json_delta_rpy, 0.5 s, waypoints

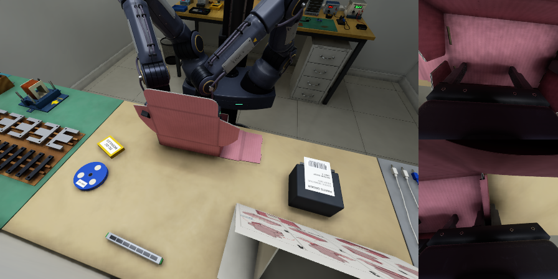R 426 -218 25, 0 0 -100, -10 -100 0, 9. L 414 -73 15, 0 0 -100, -10 -100 0, 98. Base. Camera 906 6 554, -64 -8 -76, -14 99 2

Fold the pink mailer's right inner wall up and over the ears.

{"right": {"position": {"x": -5.2, "y": 3.0, "z": -13.3}, "rotation": {"roll": 0.1, "pitch": 0.1, "yaw": -0.1}, "grip": 0.24}, "left": {"position": {"x": -1.1, "y": 0.1, "z": -15.2}, "rotation": {"roll": 0.1, "pitch": 0.3, "yaw": -0.1}}}
